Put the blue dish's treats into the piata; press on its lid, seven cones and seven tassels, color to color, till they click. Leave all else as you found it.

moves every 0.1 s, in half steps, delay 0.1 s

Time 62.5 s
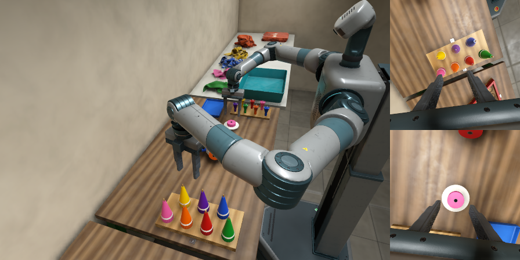C536 R551709577500600499406500534074e619627627 L489658405500600500582500442062e545598341

hold
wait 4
R499518498
R499538498
R499562498
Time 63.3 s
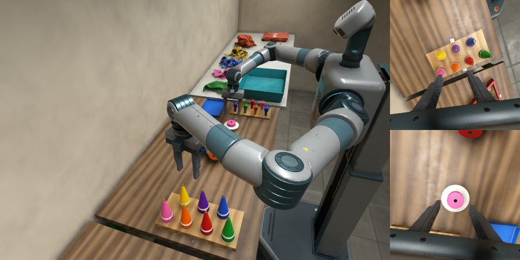C536 R551712577500600499406500534074e618629627 L489657405500600500582500442062e545598341

R501576497e487534488
R501576497503500501500
R502566499503500501495
R503546501
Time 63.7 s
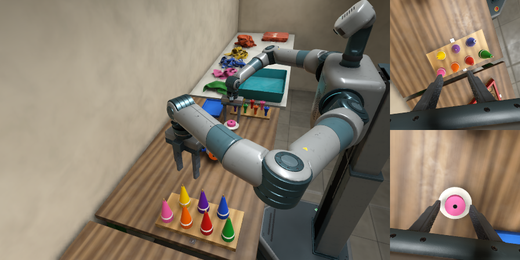C536 R551723577500600500406500534074e617633626 L489657405500600500582500442062e545598341

R503528501500500500495
hold
R502504499500500500495
hold
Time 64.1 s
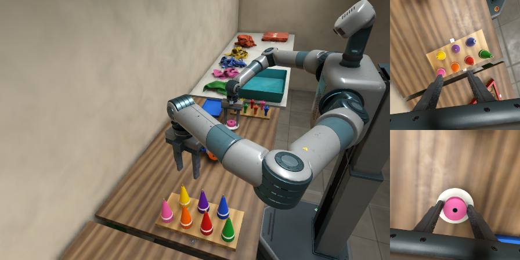C536 R551728577500600500406500534059e616636625 L489657405500600500582500442062e545598341

R502500499500500500495
hold
R503498501498500501496
hold
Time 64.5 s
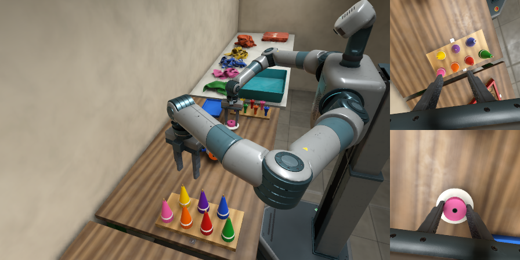C536 R551728577500600500406500534054e616636625 L489657405500600500582500442062e545598341

R503496501
R502486499
R501468497500498500500
R498430488501494502500
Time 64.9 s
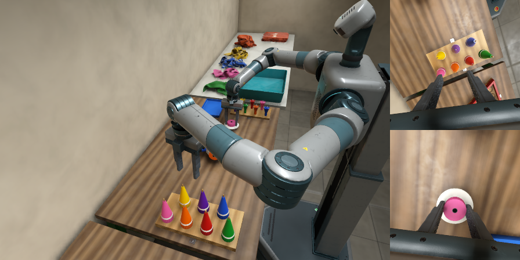C536 R551726577500600499406500534054e617635625 L489657405500600500582500442062e545598341

R491396476501484502500
R480380446500466500500
R469384416500448500500e424446468
R459398389502432499500e401450452
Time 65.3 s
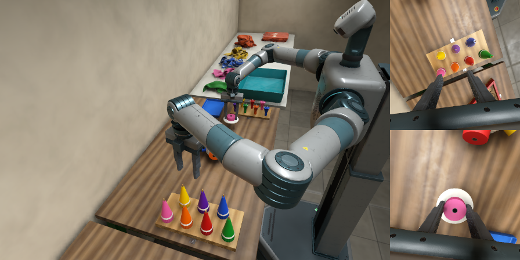C536 R548711571499600500403500523054e615630625 L489657405500600500582500442062e545598341

R451412375502422499500e390452439
R449420368500418500500
R447424364500418500500
R450432365500424500500
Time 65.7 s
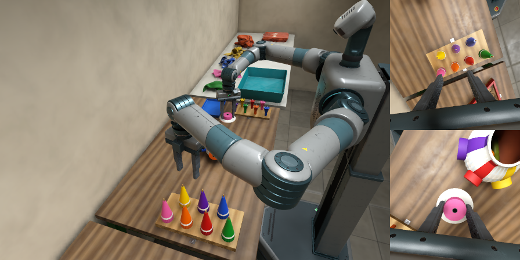C536 R540697551500600500402500479054e598621616 L489658405500600500582500442062e545598341

R453440368500430500500
R453454374500444500500
R455468380498458501500
R460482391498472501500
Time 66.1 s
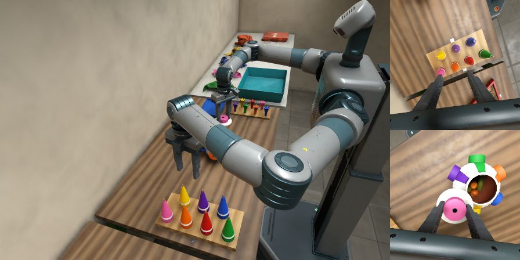C536 R530687527500600500418500442054e577616597 L489658405500600500582500442062e545598341

R464494404498482501500
R473502429
R482506451
R493504475
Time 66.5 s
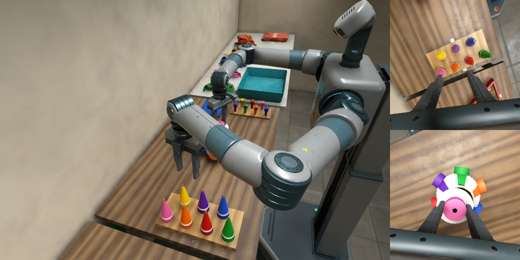C536 R525687513500600500423500436054e569616586 L489658405500600500582500442062e545598341

R498502490
hold
hold
hold
R505502502
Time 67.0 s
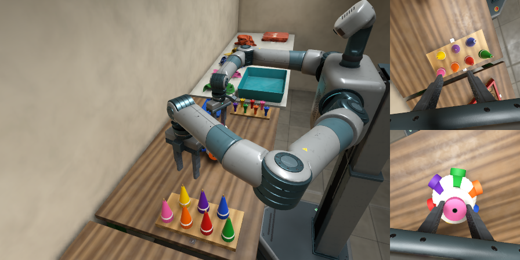C536 R525687512500600500423500436054e569617585 L489657405500600500582500442062e545598341

R507504502
R507510502
R507516502
R504522500
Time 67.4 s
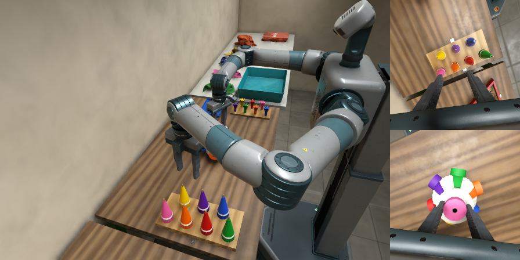C536 R525689512500600500423500436054e569618585 L489658405500600500582500442062e545598341

R503526501
R503528501
R503526501
R503522501
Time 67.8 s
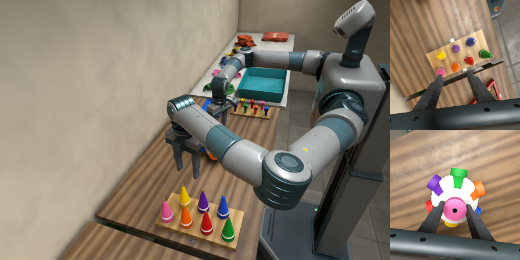C536 R525692512500600500423500436055e569620585 L489657405500600500582500442062e545598341

R503520501500500500500
R503514501
R503506501
R503504501
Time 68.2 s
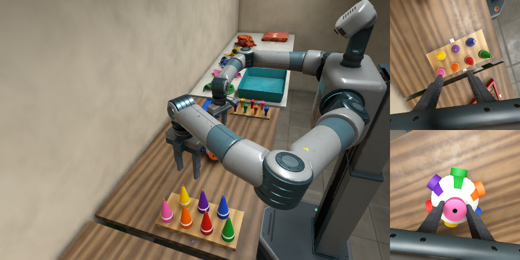C536 R525692512500600500423500436055e569620584 L489658405500600500582500442062e545598341

hold
hold
R503498501
hold
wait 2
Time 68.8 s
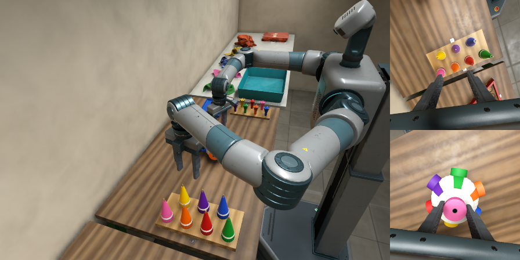C536 R525692512500600500423500436055e569620585 L489658405500600500582500442062e545598341

hold
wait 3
R503498501500500500520 L503502501
L499524498493506505500
R503496501 L495554491487512511500
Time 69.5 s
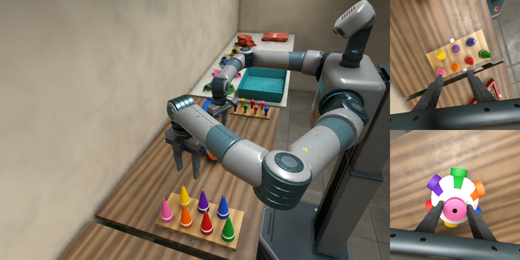C536 R525692512500600500423500436074e569620585 L489658405500600500582500442062e545598341

R503482501 L488596485477522519500
R500468506499500498497 L482628479471530526500
R485460523494500496500 L476648477469536531500e485542510
R467466544488500492500 L476654477468538533500
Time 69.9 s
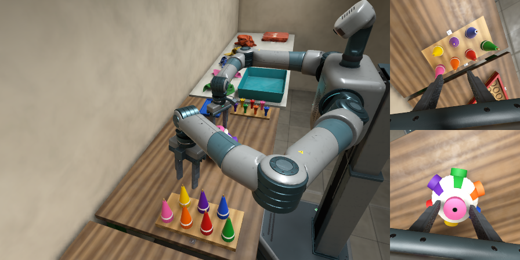C536 R525689512500600500423500436071e569618585 L486674402489599488574500432062e544604342

R445496570482500485500 L478652481471534532500
R432530587478500481500 L482646485478528527500
R429564590476500481500 L488630492486520520500
R438578581477500483500 L494612496493512511495e482542520
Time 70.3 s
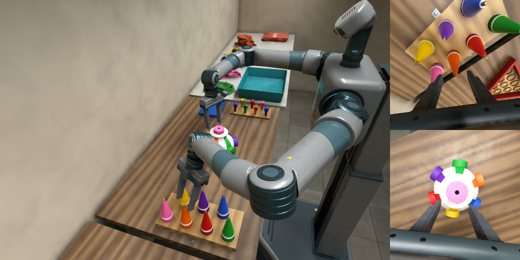C536 R516690523509599490423501436071e571622589 L482700398470592476560499420062e541612343

R459578556482500487500 L501588497e484530519
R480568531 L502566499
R493544511 L504546500
R501522504 L503528501501500502500
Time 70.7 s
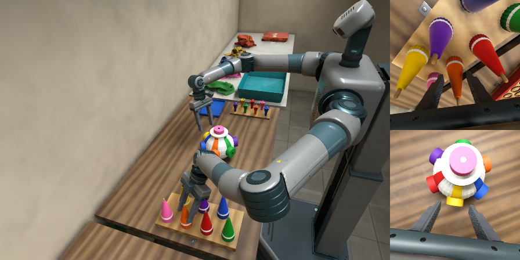C536 R508702532517597480424500436071e571630587 L481715398466591476557500418057e539617346

L504514500
L503504501
hold
hold
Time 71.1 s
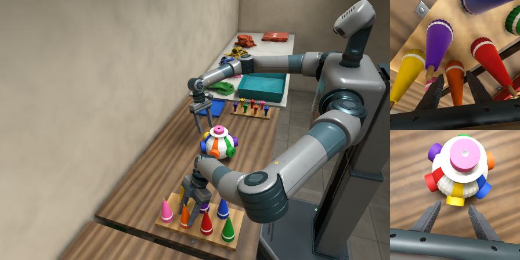C536 R508704532517597481424500436071e571631587 L481718398465591476557500418057e539617346

hold
hold
hold
L503496501
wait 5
L503496501500500500495
hold
hold
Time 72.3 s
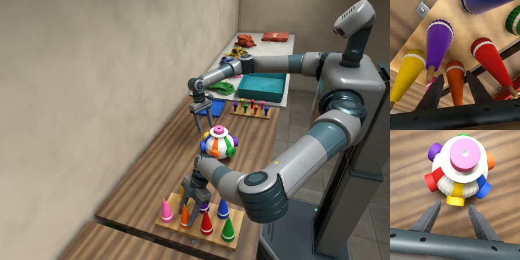C536 R508704532517597481423500436071e571631587 L481717398465591476557500418057e539617346

L503498501500500500495
hold
L503498501500500500496
R502504499 L503484501
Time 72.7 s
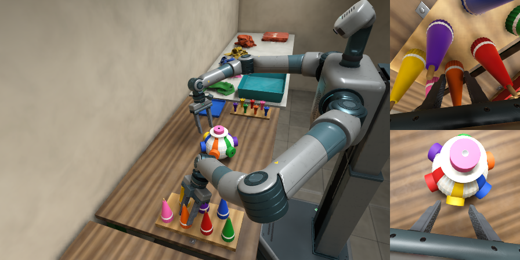C536 R508704532517597481423500436071e571631587 L481717398465591476557500418045e539617346

R504516499 L503460501
R507532495 L503438501
R509548495 L503426501
R511556494 L503412501
